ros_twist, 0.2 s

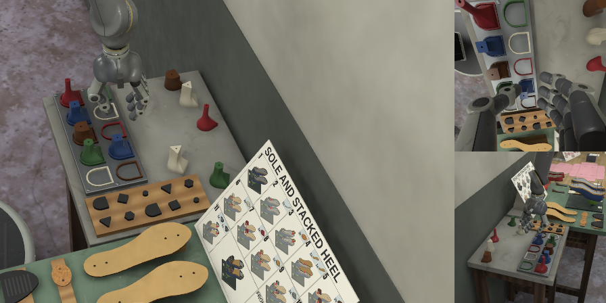R 550 -49 132, 7 0 -100, 100 1 7, 32, tips 0 -29 176, 30 26 178, 0 26 178, -30 26 178. Base. Camera 401 -1342 1437, 22 64 -74, 97 -20 12

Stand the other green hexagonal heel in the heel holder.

twist: {linear: {x: 0.186, y: -0.130, z: -0.030}, angular: {x: 0.00, y: -0.02, z: -0.24}}
gripper: {position: 0.033}
thumb: {thumb_x: 0.000, thumb_y: 0.000, thumb_z: 0.000}
index: {index_x: 0.000, index_y: 0.000, index_z: 0.000}
middle: {middle_x: 0.000, middle_y: 0.000, middle_z: 0.000}
ring: {ring_x: 0.000, ring_y: 0.000, ring_z: 0.000}
cmd_vel: {linear: {x: 0.000, y: 0.000}, angular: {z: 0.00}}
